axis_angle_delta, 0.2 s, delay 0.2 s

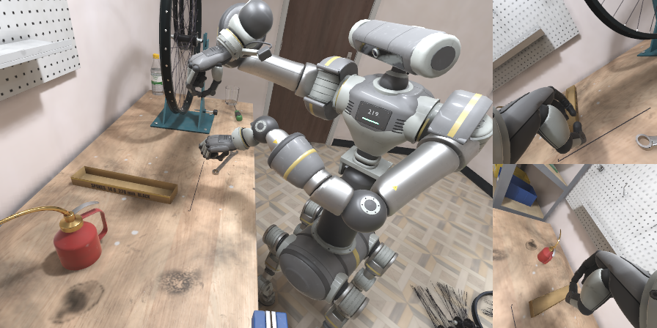R 598 -247 1211, 9 -12 -99, 96 -25 12, 0, tips 15 32 90, 16 44 92, 6 36 58, -8 34 52, -18 33 47. L 513 -302 992, 8 -34 -94, -71 64 -30, 5, tips 14 -26 90, 15 -51 91, 5 -37 61, -8 -34 54, -18 -33 49. Camera 938 215 1413, -64 -55 -54, -71 69 13

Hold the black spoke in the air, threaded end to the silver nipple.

right position: 0.0 0.0 0.0; rotation: 0.91 0.27 0.33 0.1; thumb: 0.0 0.2 -0.1; index: 0.0 -0.2 -0.1; middle: 0.0 0.0 0.1; ring: 0.0 0.0 0.0; little: 0.0 0.0 0.0
left position: 0.7 -2.4 -4.8; rotation: 0.91 0.40 -0.11 11.2; gripper: 0.5; thumb: 0.0 0.0 0.0; index: 0.0 -0.2 0.0; middle: 0.0 0.0 0.1; ring: 0.0 0.0 0.2; little: 0.0 0.0 0.1
